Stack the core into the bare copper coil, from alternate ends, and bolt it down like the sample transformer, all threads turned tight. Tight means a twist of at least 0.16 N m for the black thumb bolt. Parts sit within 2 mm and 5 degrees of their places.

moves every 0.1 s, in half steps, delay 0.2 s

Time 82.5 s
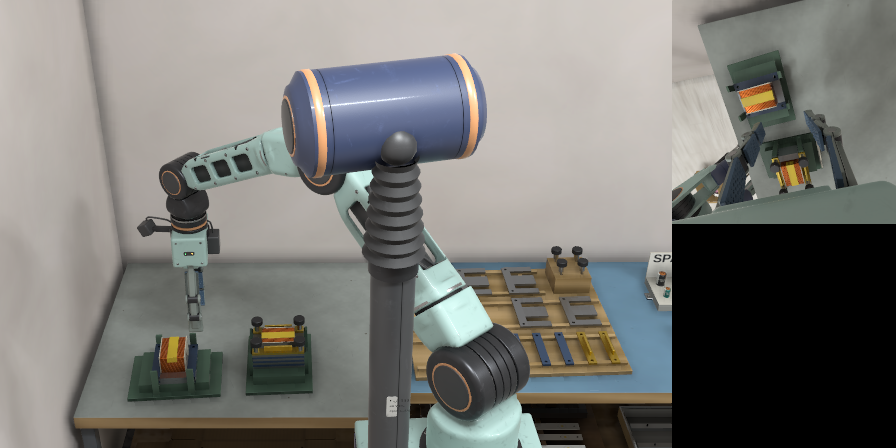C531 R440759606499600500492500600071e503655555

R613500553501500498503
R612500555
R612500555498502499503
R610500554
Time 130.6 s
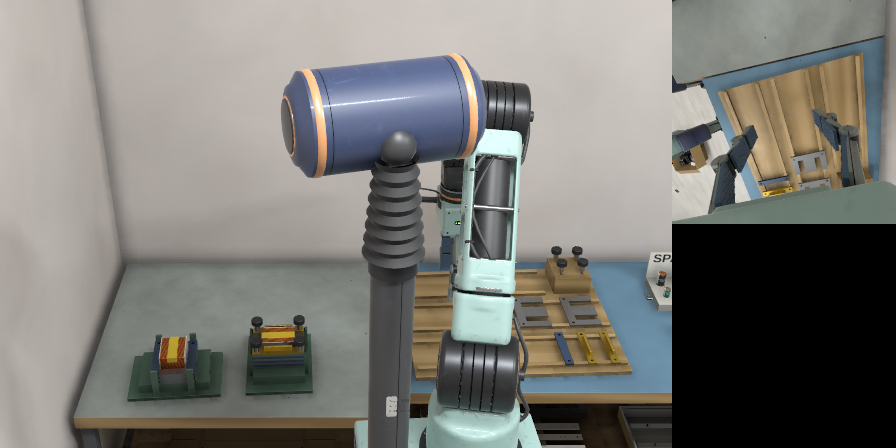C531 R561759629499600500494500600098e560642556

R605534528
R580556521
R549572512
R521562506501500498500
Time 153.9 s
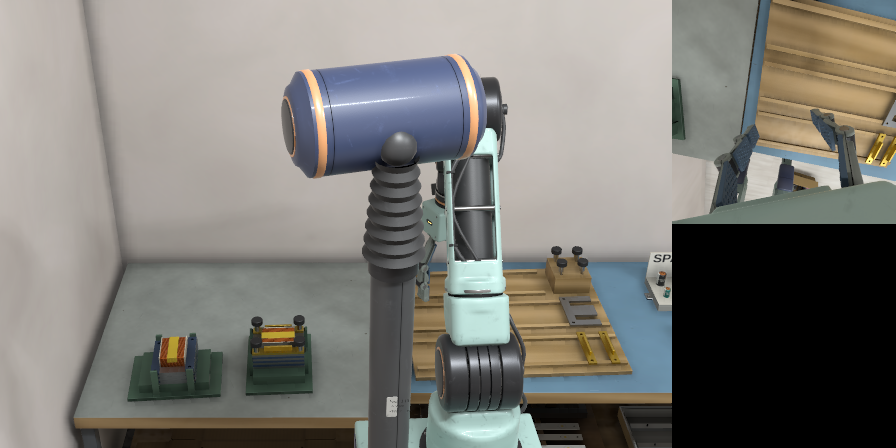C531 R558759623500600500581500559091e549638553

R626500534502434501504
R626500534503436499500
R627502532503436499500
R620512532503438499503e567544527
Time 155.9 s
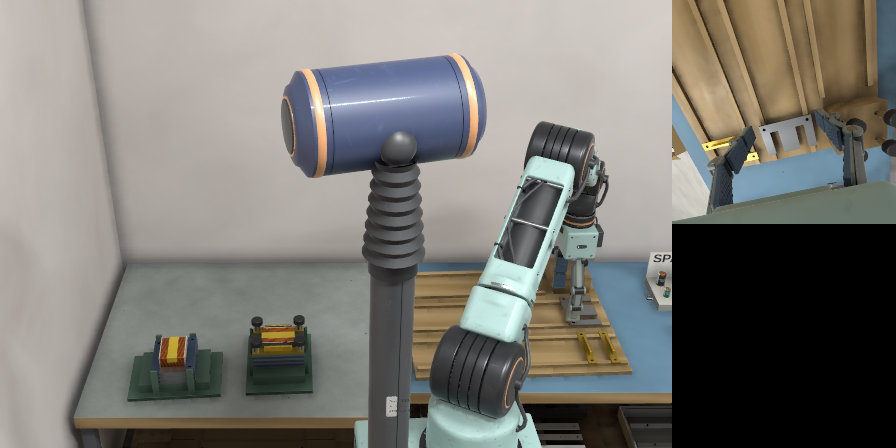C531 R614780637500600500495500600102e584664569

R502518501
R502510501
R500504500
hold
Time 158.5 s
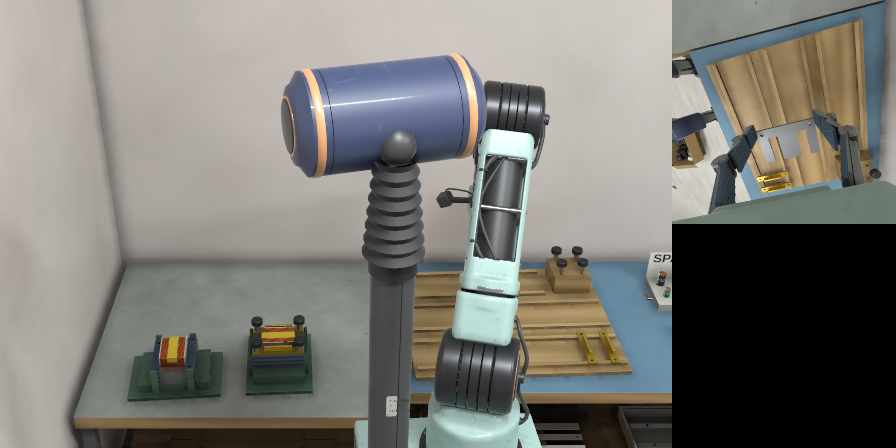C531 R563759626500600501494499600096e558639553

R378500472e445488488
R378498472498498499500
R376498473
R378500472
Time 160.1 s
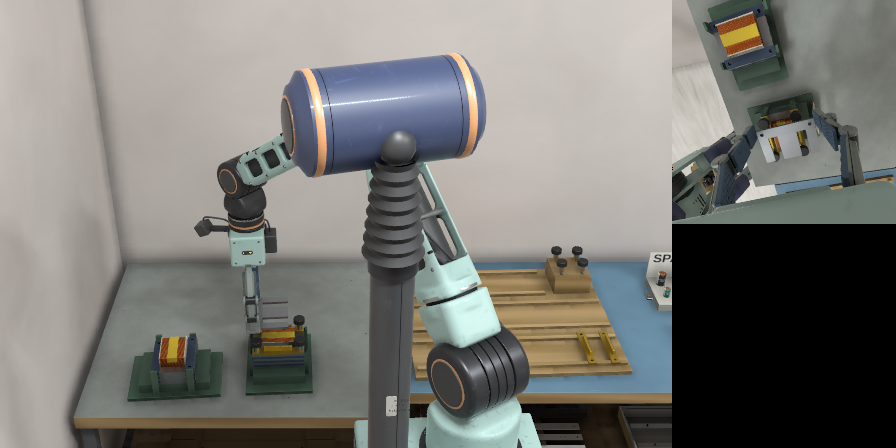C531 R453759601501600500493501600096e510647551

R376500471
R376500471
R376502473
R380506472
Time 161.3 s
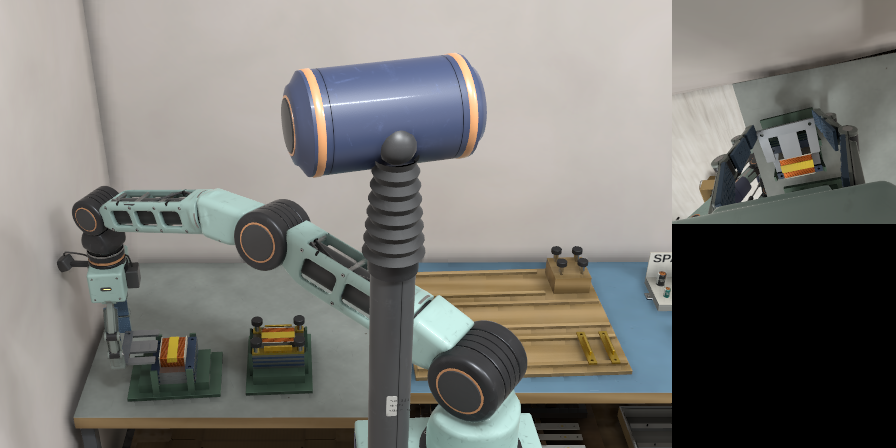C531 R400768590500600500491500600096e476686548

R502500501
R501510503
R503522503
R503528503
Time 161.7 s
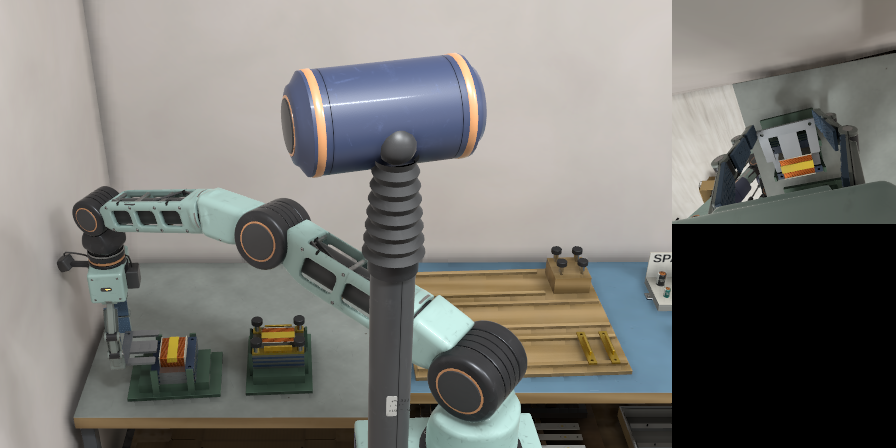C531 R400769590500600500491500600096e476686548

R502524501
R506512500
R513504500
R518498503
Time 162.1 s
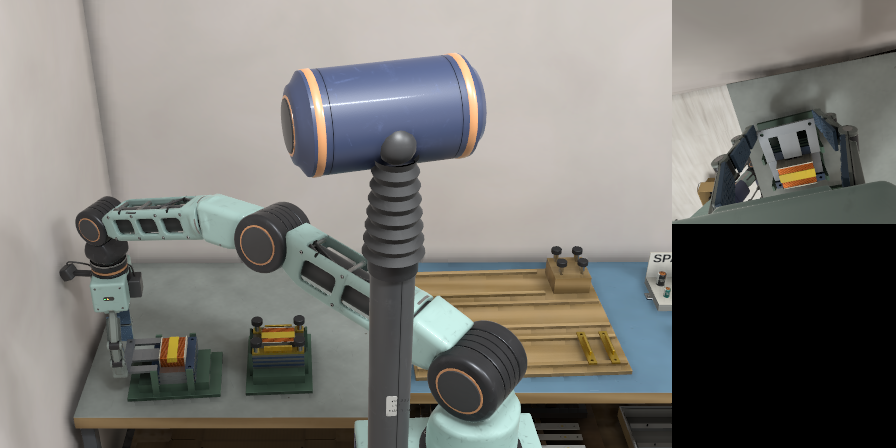C531 R400774590500600500491500600096e476687548

R523498502
R529498502
R531500503
R525500503
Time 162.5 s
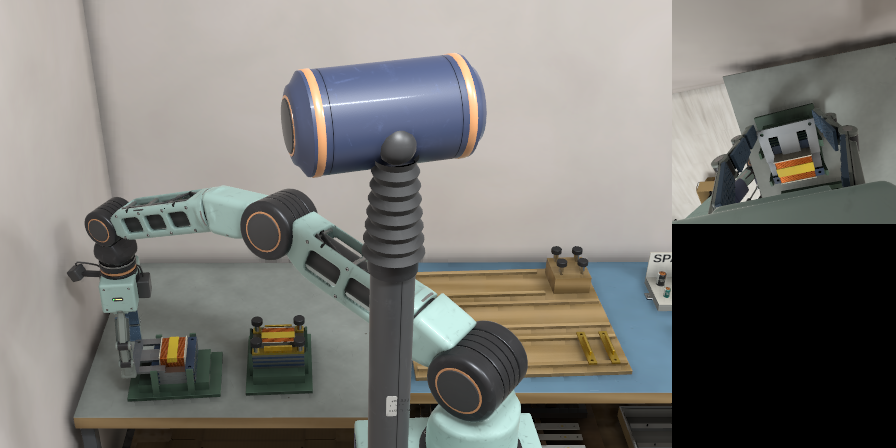C531 R405774590500600500491500600096e479680549

R518500503
R511500500
R504500500500500500510
R500500500500500500506
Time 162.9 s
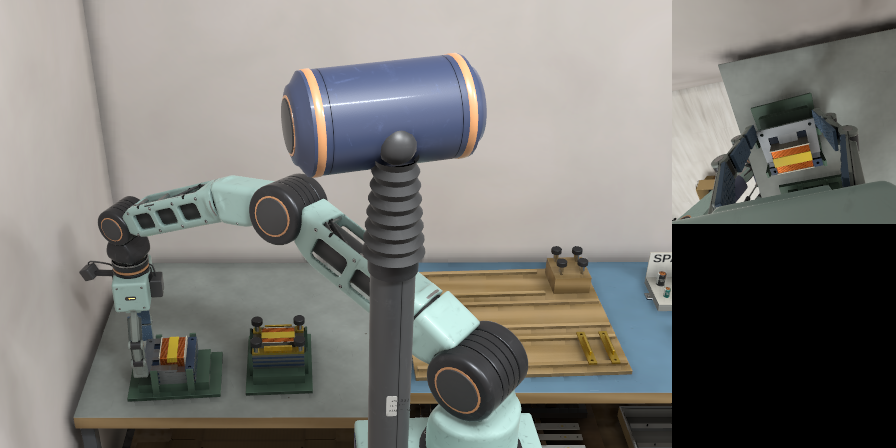C531 R410774591500600500491500600096e482676550

hold
hold
hold
hold
R500482500
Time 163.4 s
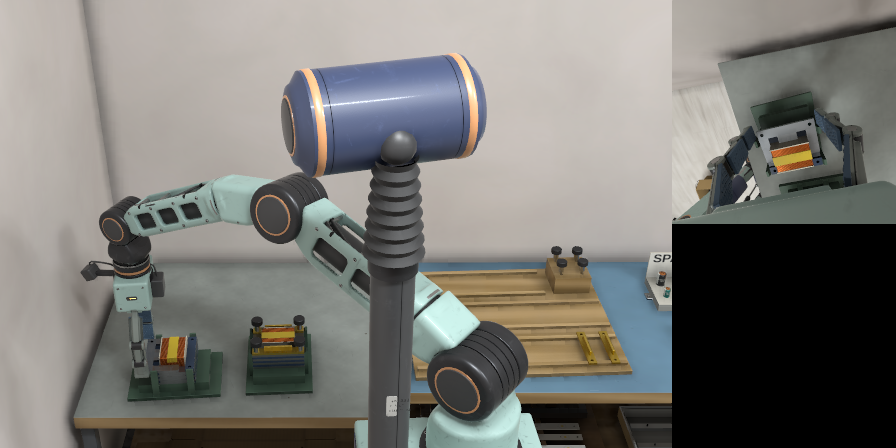C531 R410774591500600500491500600102e482676550

R504462500
R525438503
R549430506500500500496
R584446510
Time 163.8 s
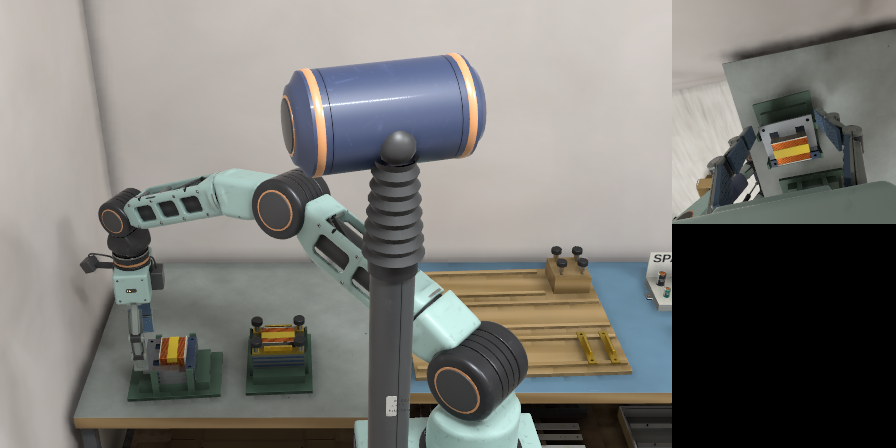C531 R412767591500600500491500600102e485670549

R612474510498502499494
R626490511e574424491
R627496509
R627500509
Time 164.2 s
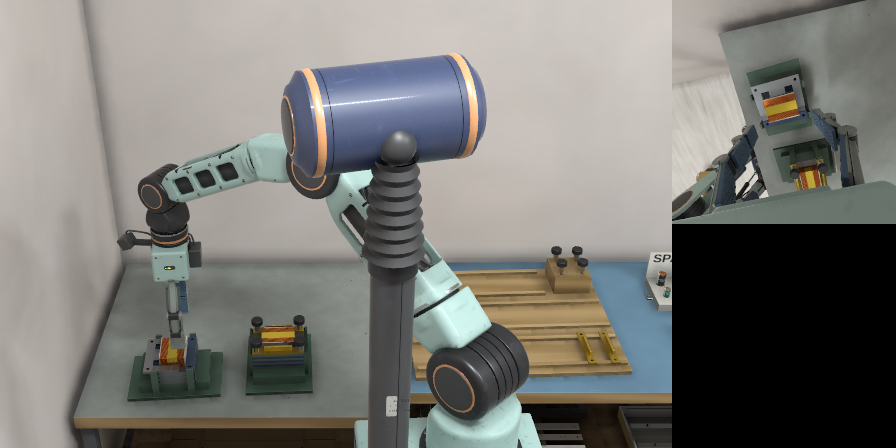C531 R434759593499600500492500600095e500652548

R626500511499500497495
R628500511
R626500511499502497497
R626500511
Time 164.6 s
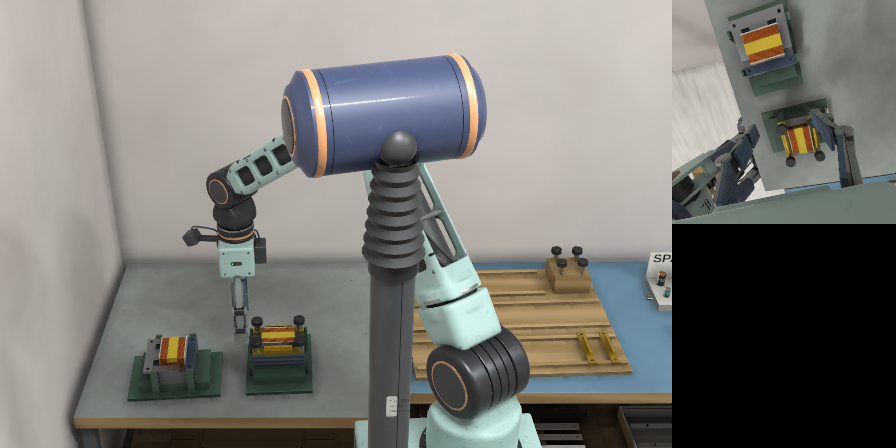C531 R462759595499600500492500600090e516640545

R626500511498500499497
R625500513500500500500
R625500513
R626498511499500497497
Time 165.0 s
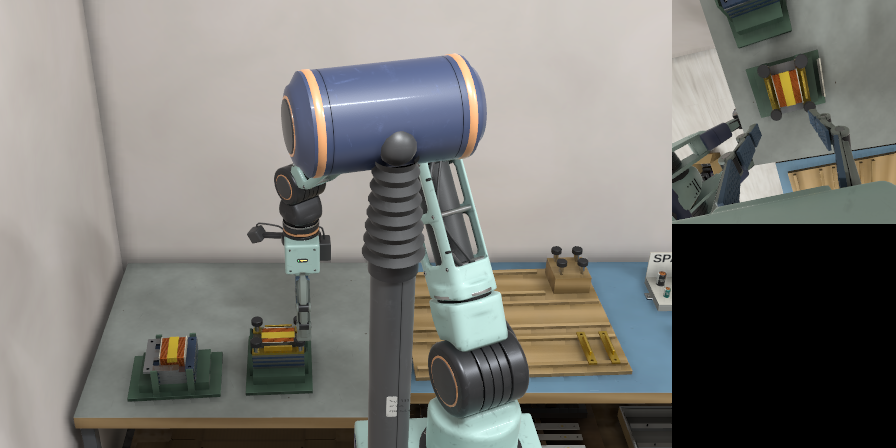C531 R490759597499600500493500600084e530634542

R624498512499502497494
R625500513
R628500511
R626500511
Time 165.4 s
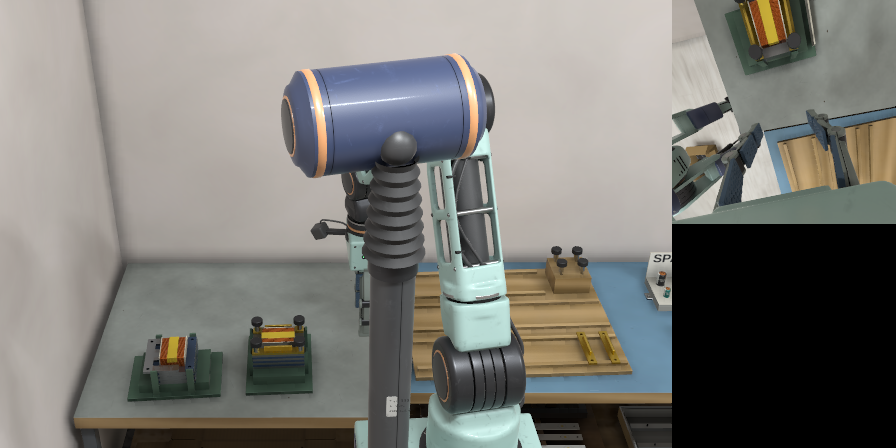C531 R518759600500600500494500600078e541630539

R625500513500500500495
R625500513
R628500511501502498497
R626500511
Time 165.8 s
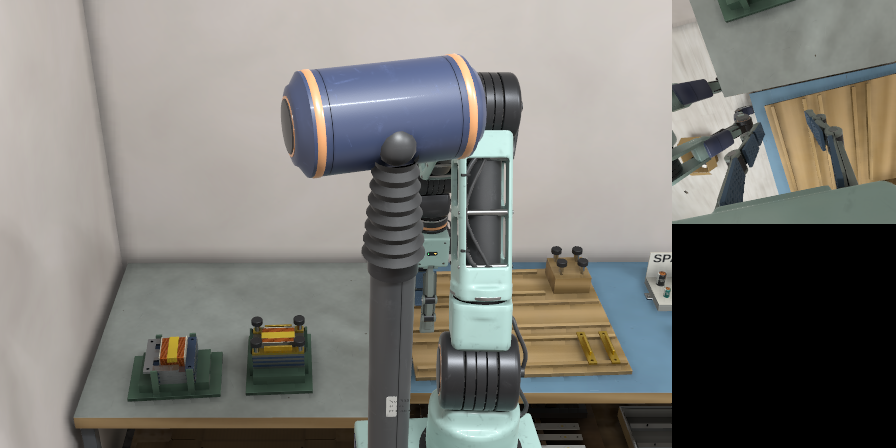C531 R547759602499600500494500600073e551630538

R626502511501500498497
R625502513
R624500512e538514518
R625500513501502498497e539518521
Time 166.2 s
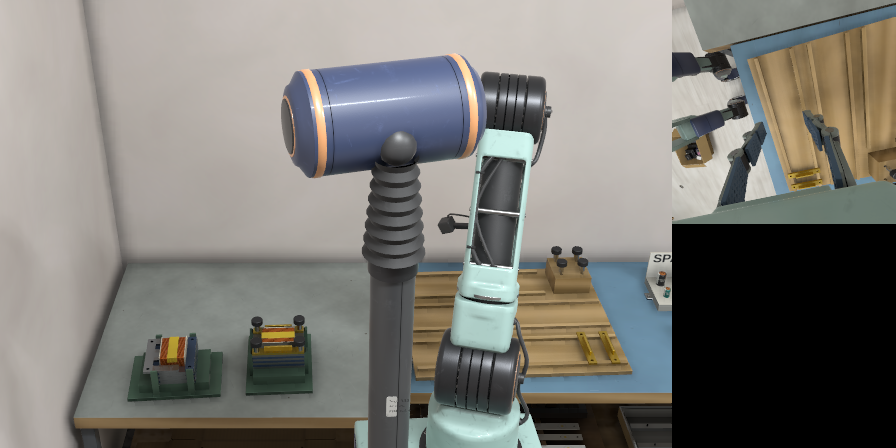C531 R575759604499600500494500600067e560631540

R626502511501502498495
R624508510
R617518512
R595540510
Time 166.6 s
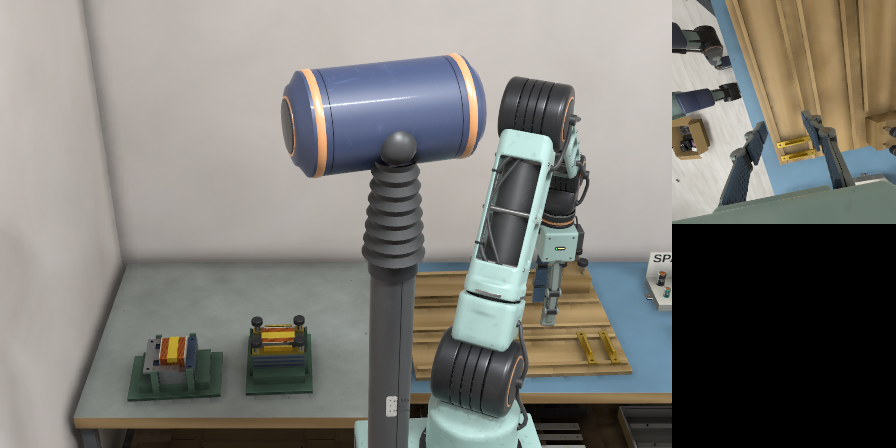C531 R603760606499600500495500600062e571636545

R568560506
R535558504
R512544502501500498497
R502520501501500498497
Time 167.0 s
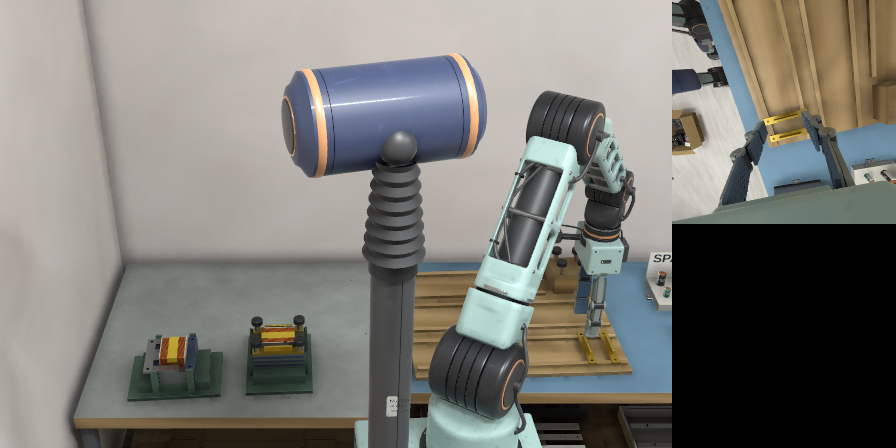C531 R618771608499600500495500600062e581645551

R498506499
hold
hold
hold
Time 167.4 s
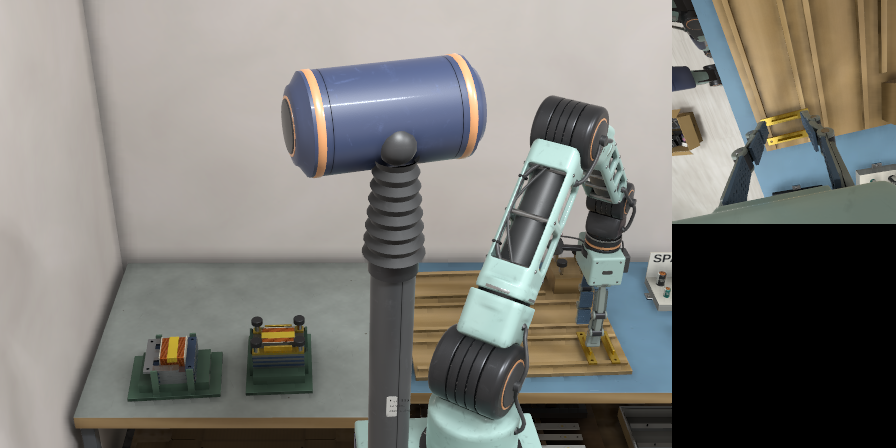C531 R618773608500600500495500600059e582646553

hold
R500508500
R500518500
R500526500
R498528499
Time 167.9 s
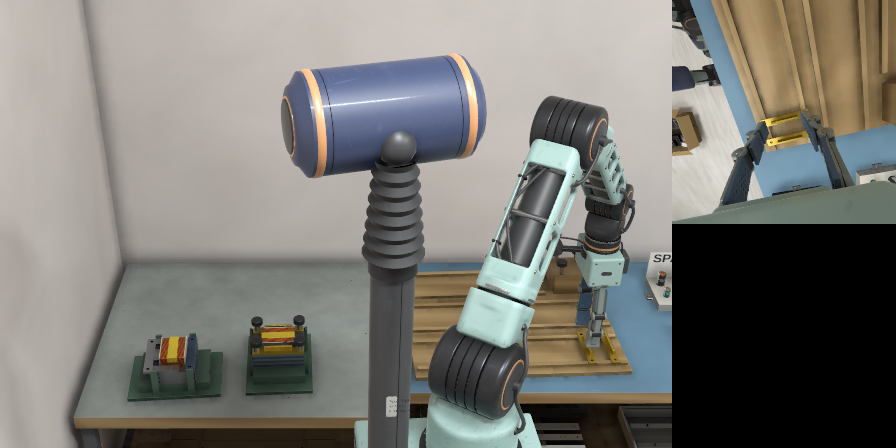C531 R618775608500600500495500600059e582647553

R498524499
R500518500
R500510500
R500504500
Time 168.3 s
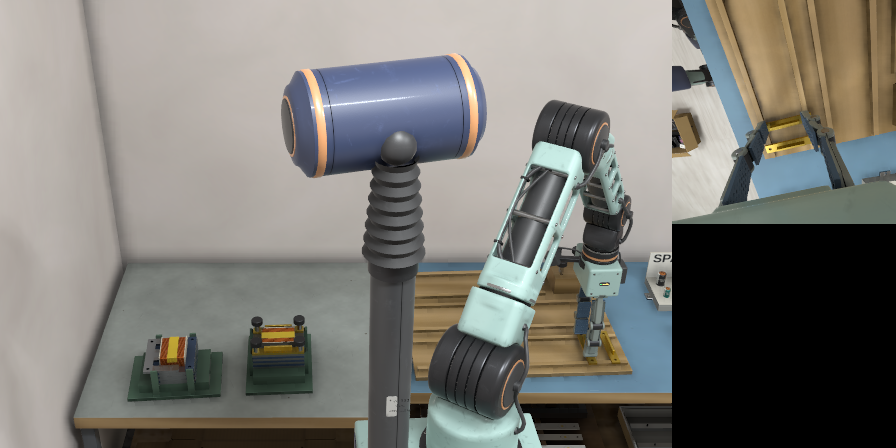C531 R618780608500600500495500600059e584649555

hold
R500500500500500500483
hold
hold
hold
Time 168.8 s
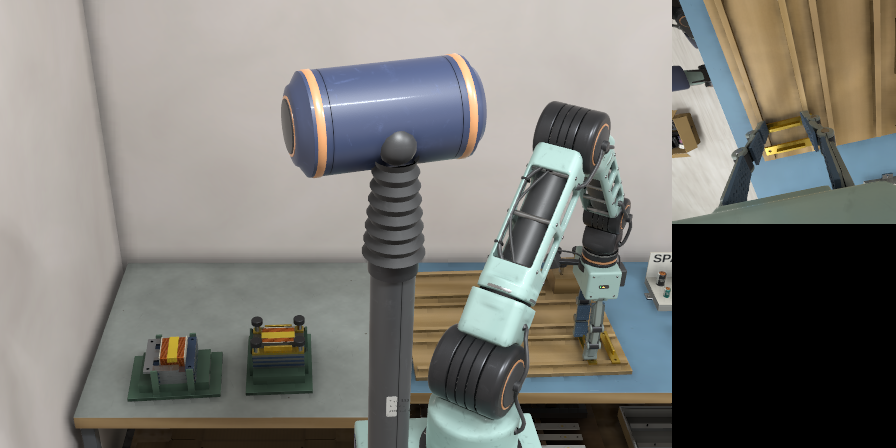C531 R618781608500600500495500600053e584650556

hold
hold
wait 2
R500482500
R498460499
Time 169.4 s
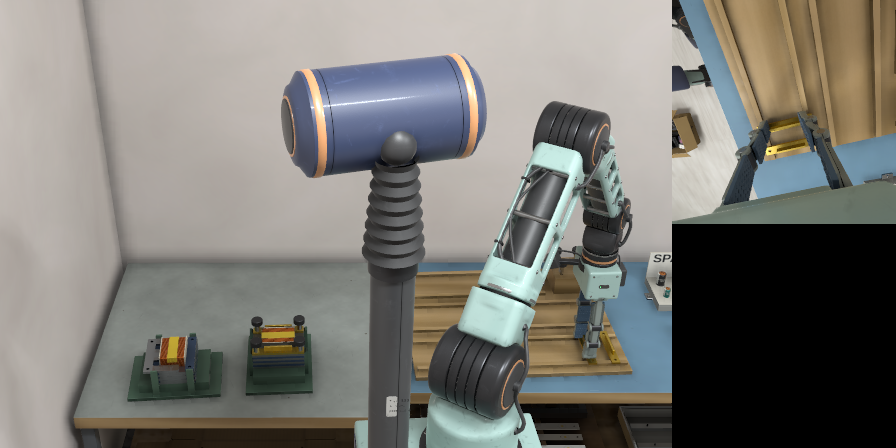C531 R618781608500600500495500600051e584650556

R485434499
R469418497
R438420494
R407438493
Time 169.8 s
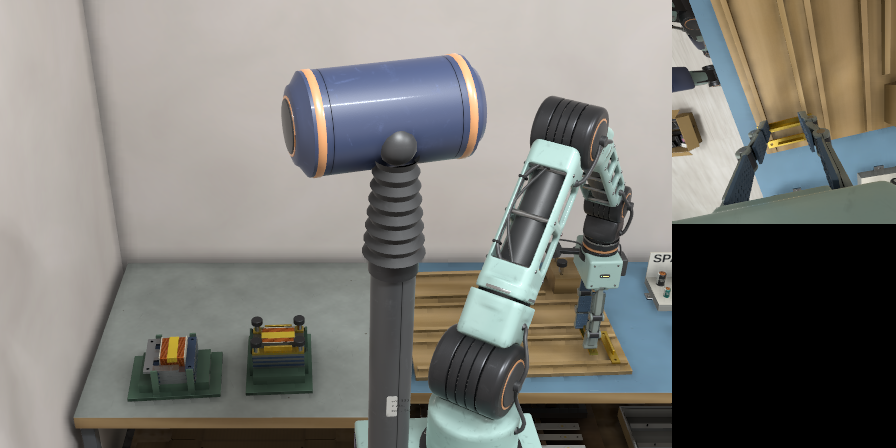C531 R616770608500600500495500600051e579642550

R388466490
R378488489
R376498488
R376500490
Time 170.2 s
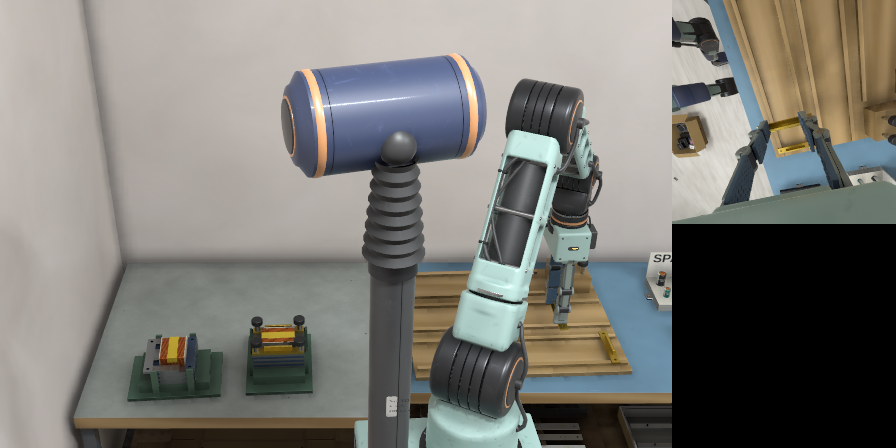C531 R595759606501600500495500600051e566634542

R374500489499498502500
R376500488
R376498488
R376500488
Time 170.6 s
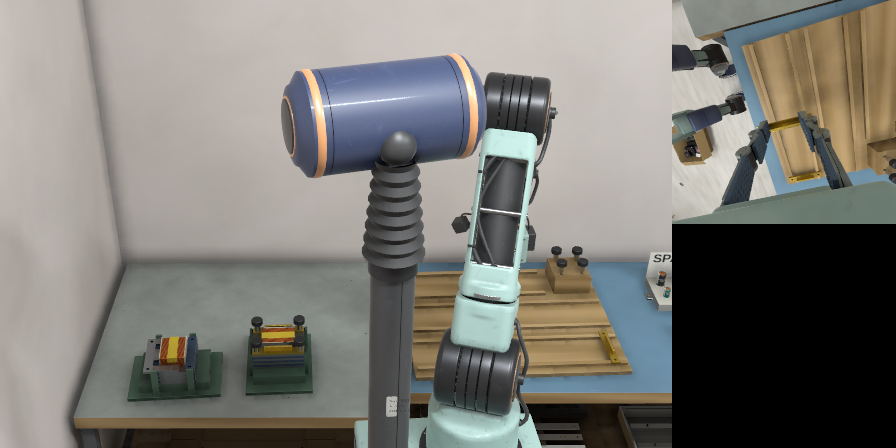C531 R567759604501600500494500600051e556630539

R376500490
R376500490e453500500
R374500489
R376500488
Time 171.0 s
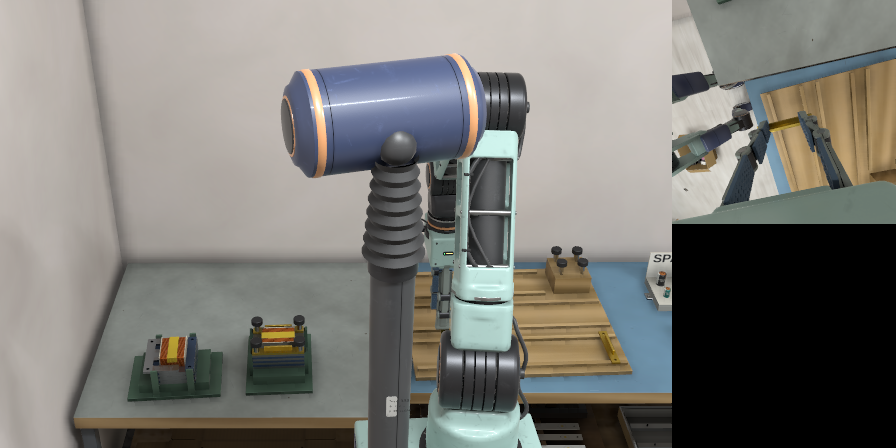C531 R540759601500600500494500600051e546629538

R376500488500498500500
R376500490
R376500490
R376500488
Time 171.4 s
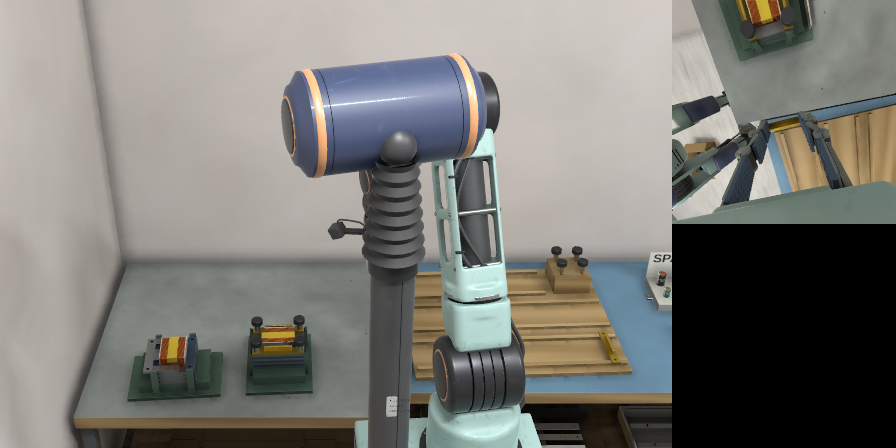C531 R512759599501600500493500600051e536631540

R376500490
R376500490
R378500491
R376500488
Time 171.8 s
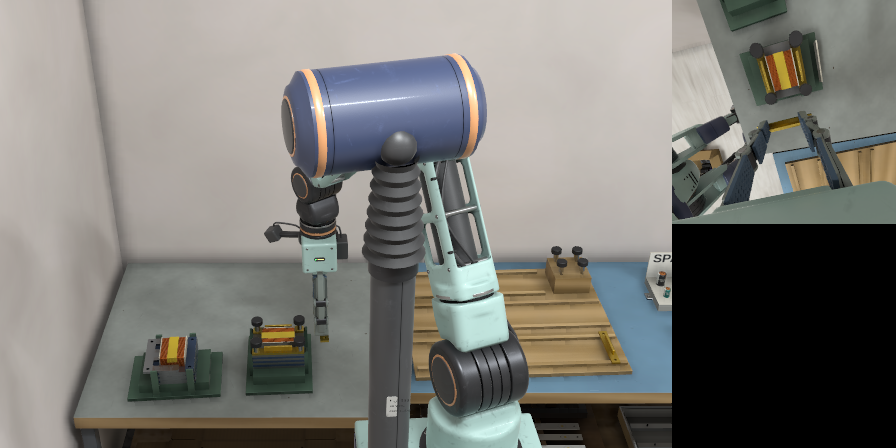C531 R484759597501600500493500600051e525636543

R376500488499498502500
R374500489
R376500490
R376500488
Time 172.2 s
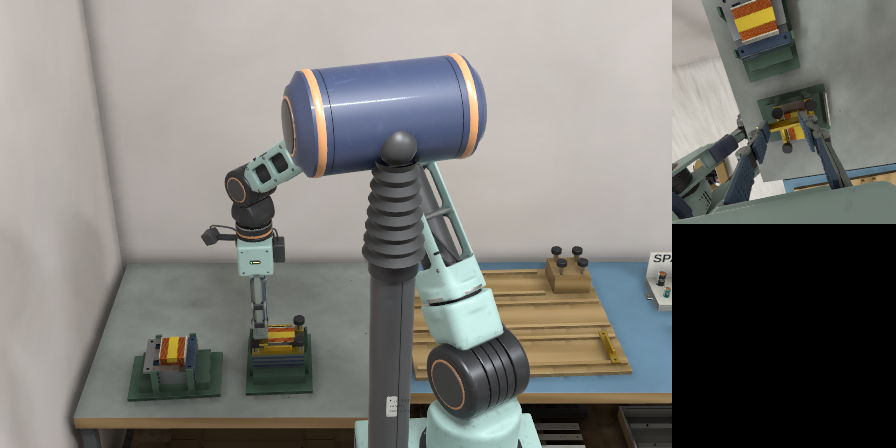C531 R457759595501600499493501600051e511644547

R378502489
R380504489
R390512491501498503500
R408520494
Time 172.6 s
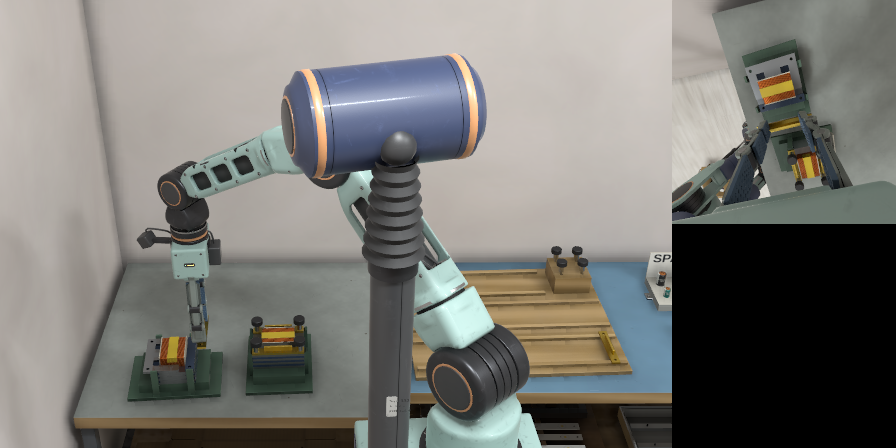C531 R429759592501600499493501600051e495658549

R439526497
R470528500
R489516500
R498504499502500501500
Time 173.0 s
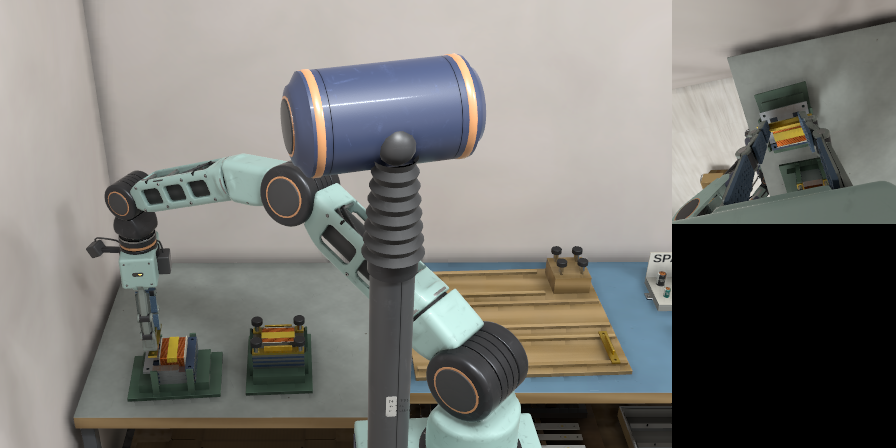C531 R412764591501600499492501600051e485670549

hold
hold
hold
hold
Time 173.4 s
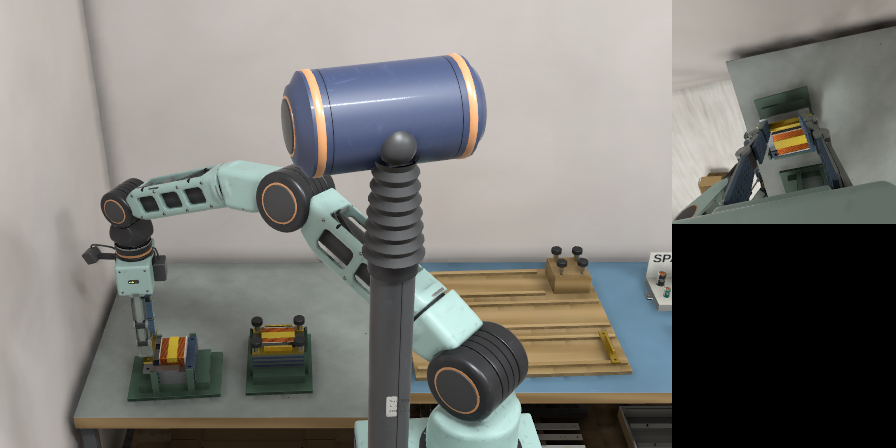C531 R412765591500600500492500600051e485670549

R501510503
R501520503499500502500
R499522502
R500516500
R500510500
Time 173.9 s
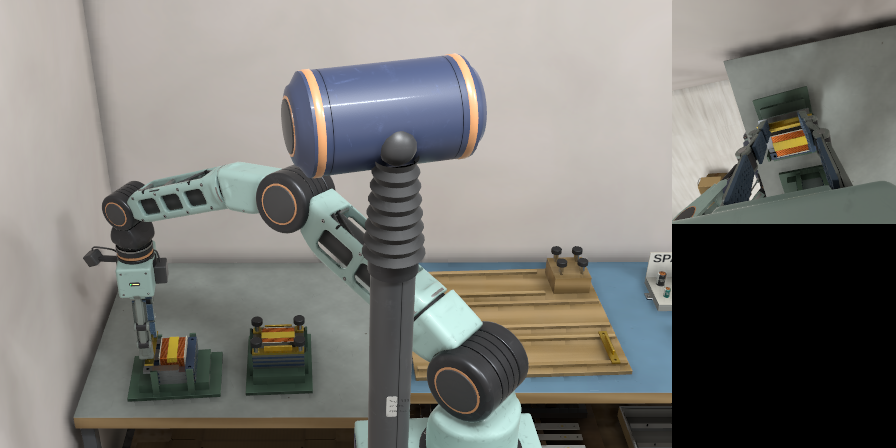C531 R412768591499600500492500600051e484671550

R500506500500500500510
R500502500500500500509
hold
hold
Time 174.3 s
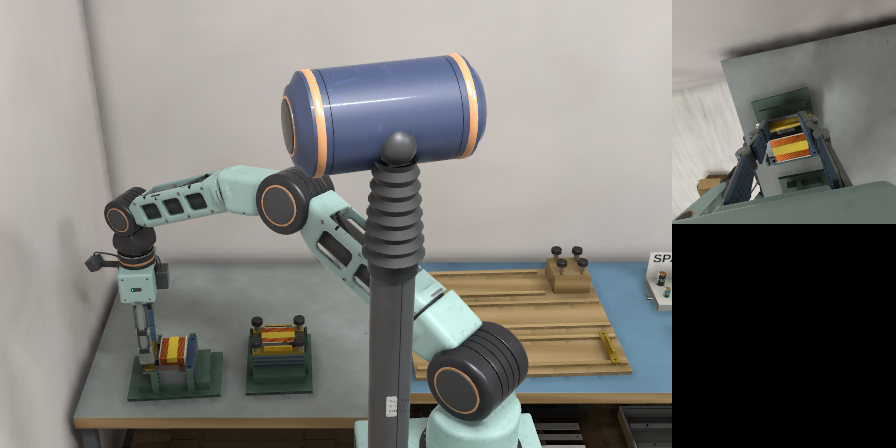C531 R412770591499600500492500600054e484672550

hold
hold
R488498498
R474498497
R467500496
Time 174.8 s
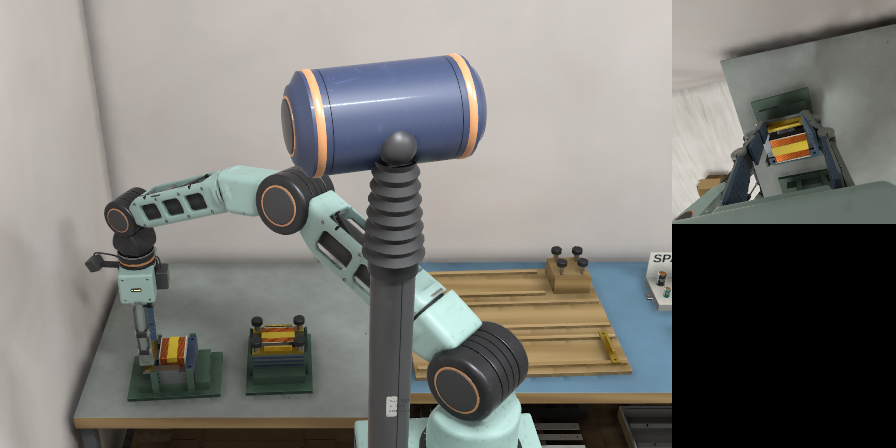C531 R411770591499600500492500600060e484673550

R473502498
R485512499
R498524499
R506532502
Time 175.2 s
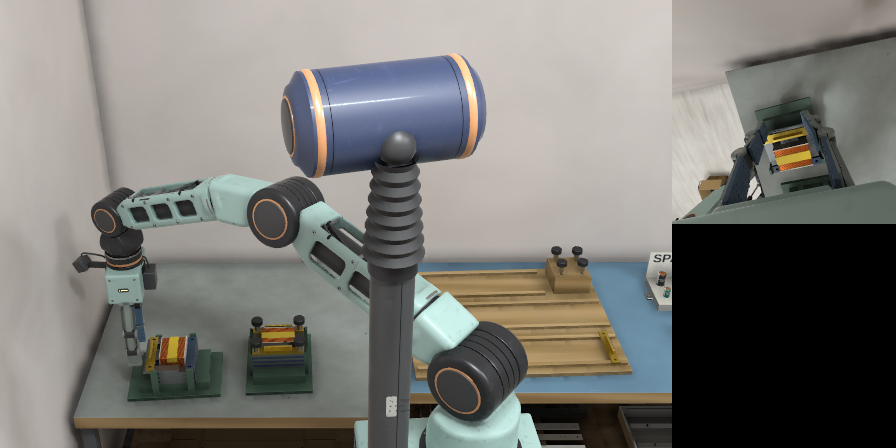C531 R405770591499600500492500600060e480679549

R510532502
R516522502
R521506501
R516500502
